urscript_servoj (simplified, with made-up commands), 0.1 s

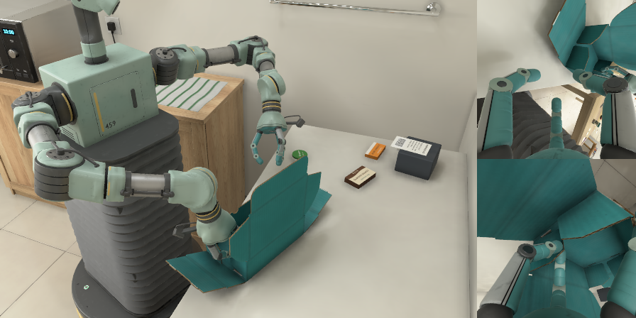R joints 96 22 -108 79 -99 70 110, 602 -60 52, 13 24 -96, -28 94 20, 68, tips 0 2 142, 94 56 130, -9 13 144. L joints 68 80 -75 124 -106 51 7, 462 281 97, 46 -51 -73, 76 -19 62, 56, tips 0 36 147, 31 -18 147, -31 -18 147. Torso joints 252. Base. Camera 1146 -580 848, -57 60 -56, 73 68 -3
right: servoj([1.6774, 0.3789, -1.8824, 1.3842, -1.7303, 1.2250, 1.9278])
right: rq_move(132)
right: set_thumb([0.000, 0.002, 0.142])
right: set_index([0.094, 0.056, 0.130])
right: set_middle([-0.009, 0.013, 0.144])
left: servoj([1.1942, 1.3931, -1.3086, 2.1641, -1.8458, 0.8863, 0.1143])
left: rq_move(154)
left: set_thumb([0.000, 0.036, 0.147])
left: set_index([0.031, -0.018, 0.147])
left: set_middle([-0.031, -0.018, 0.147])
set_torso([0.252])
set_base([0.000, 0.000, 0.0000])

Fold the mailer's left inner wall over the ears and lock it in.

right: servoj([1.6763, 0.3804, -1.8844, 1.3894, -1.7389, 1.2170, 1.9333])
right: rq_move(159)
right: set_thumb([0.000, 0.013, 0.134])
right: set_index([0.087, 0.050, 0.137])
right: set_middle([0.000, -0.001, 0.137])
left: servoj([1.1920, 1.4103, -1.3014, 2.1189, -1.7758, 0.8801, 0.0243])
left: rq_move(155)
left: set_middle([-0.032, -0.018, 0.146])
set_base([0.000, 0.000, 0.0001])
